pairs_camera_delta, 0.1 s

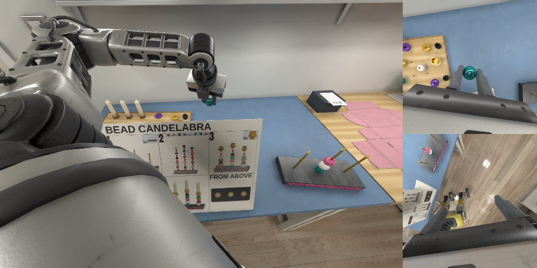R 437 53 -55, 0 67 74, 72 51 -47, 110. L 30 -124 532, 14 31 94, 94 26 -23, 30. Base. Head 44 48. Camera 518, 0 -67 -74

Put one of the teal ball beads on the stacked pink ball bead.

R: position x=+0 y=+0 z=+0 | L: position x=+51 y=+4 z=-20 rotation rx=+0.0 ry=+2.0 rz=+2.2 grip=-10 | base forward=+0 left=+0 turn_left=+0.0 | head pan=-0.1 tilt=+0.0
